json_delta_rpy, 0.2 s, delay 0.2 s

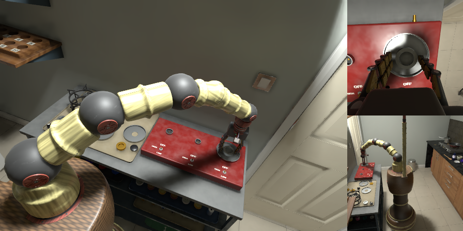R 578 -590 98, 5 -3 -100, -4 -100 3, 71. Base. Camera -166 -377 912, 72 11 -68, 28 -95 14

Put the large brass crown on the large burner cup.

{"arm": {"position": {"x": 0.4, "y": 0.7, "z": 13.2}}}
